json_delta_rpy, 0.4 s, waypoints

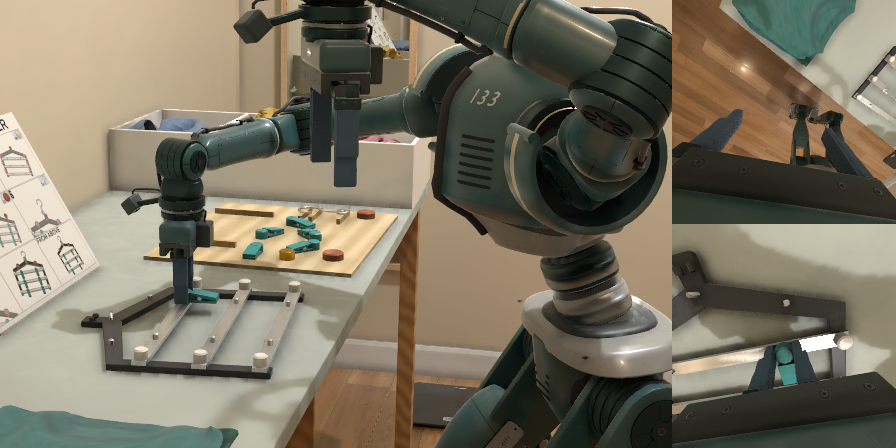R 480 -257 29, 0 0 -100, -28 -96 0, 23. L 371 330 346, 0 0 -100, 0 -100 0, 110. Base. Camera 585 1377 556, -20 -95 -25, -98 20 2

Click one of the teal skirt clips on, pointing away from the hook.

{"right": {"position": {"x": 0.0, "y": -0.1, "z": -2.0}, "grip": 0.35}, "left": {"position": {"x": 0.2, "y": 0.0, "z": 0.0}}, "base": {"forward": 0.3, "left": 0.2, "turn_left": 0.0}}
